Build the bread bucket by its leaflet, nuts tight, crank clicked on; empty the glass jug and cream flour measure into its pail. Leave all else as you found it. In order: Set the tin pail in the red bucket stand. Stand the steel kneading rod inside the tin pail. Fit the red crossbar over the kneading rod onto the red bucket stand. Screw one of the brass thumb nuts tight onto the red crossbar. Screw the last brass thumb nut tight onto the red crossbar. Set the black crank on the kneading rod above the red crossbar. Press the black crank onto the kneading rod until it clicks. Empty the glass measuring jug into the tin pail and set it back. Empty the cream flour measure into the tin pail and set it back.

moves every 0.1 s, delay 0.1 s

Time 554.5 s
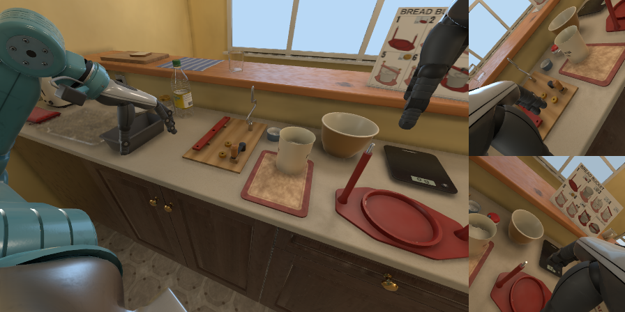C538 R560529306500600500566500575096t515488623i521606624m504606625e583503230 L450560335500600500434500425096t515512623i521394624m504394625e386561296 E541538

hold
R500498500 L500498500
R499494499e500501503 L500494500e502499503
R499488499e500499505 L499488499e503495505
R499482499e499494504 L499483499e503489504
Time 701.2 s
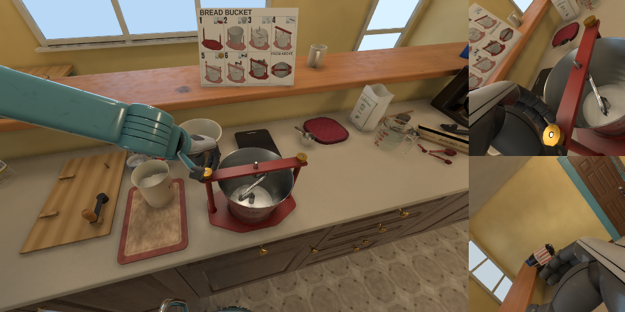C546 R619518333508514599600500491040t515519624i521574625m504574625e630550242 L480596322501600499474499403032t515477624i524430625m506430626e404522295 E505546

L501500501500444501500t500489500i500512500m500512500
L500500501500460501500t500489500m500502499
L500501499500484501500t500496499i499500499m500503498
L499502498500514501500t503481493i498504497m499510494
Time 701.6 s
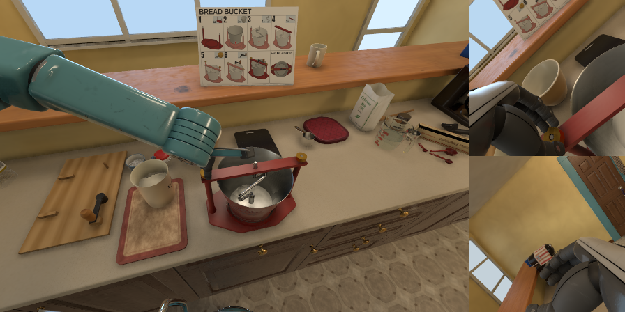C546 R619517332508514599600500491040t515519624i521574625m504574625e630550242 L481595322501600500528500404021t514471625i524437626m506433626e418522301 E505546

L499502498499539500500t505471487i497511495m499517492e465500488
L498501499499553500500t504469485i498515494m499519491
L498501499500557500500t502469485i498516494e453502477
L499501500500553500500t501470486
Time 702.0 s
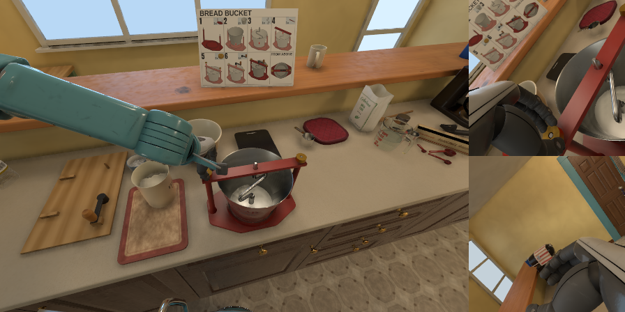C546 R619518333508514599600500492040t515519624i521574625m504574625e630550242 L481596322500600499474499404018t518468623i523436625m505434625e407523297 E505546

L499501500500547500500t500471487e478492483
L499501500500543499500
L499501500500537499500
L499501501500532499500e497502498
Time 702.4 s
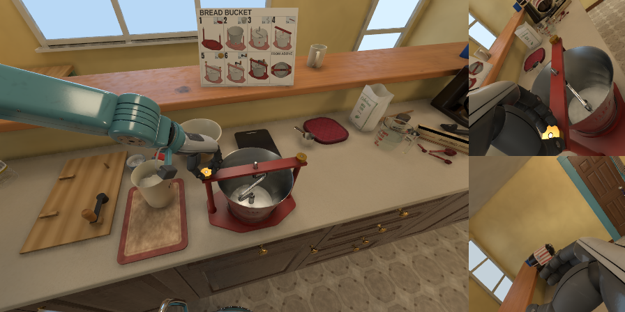C546 R619518333508514599600500492040t515519624i521574625m504574625e630550242 L480596321499600500417499445018t518468623i523436624m505434625e396519289 E505546

L500501502500530500500t499470486e494518502
L500501502500531500500e494530505
L500501502500535500500
L500501502499539499500
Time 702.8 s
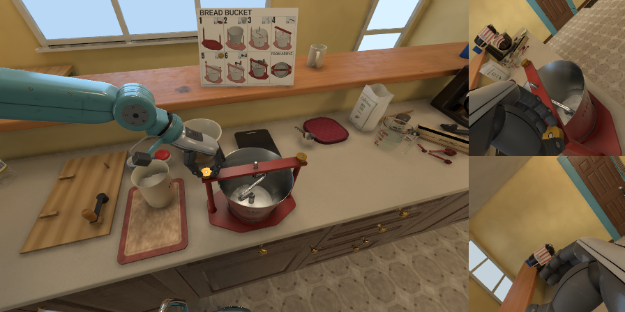C546 R619518333508514599600500492040t515519624i521574625m504574625e630550242 L480596322499600500402499480018t518468623i523437624m505434625e394526290 E505546

L500501502499544499500
L501501502500551499500
L501501502500555499500e540515524
L502501502500557499500
